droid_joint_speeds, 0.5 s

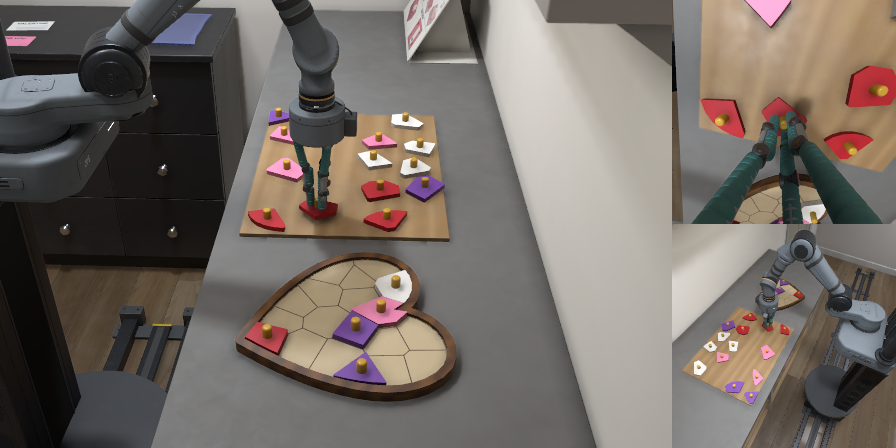R joints -14 2 38 118 -6 28 34, 537 106 844, 0 1 -100, 50 87 0, 14. Torso joints 756. Base. Camera 651 -1121 1622, -5 83 -56, 100 6 0

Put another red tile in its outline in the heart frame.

[0.06, 0.20, -0.17, -0.10, -0.09, 0.30, 0.47, 0.94, 0.000, 0.000, 0.000, 0.000]
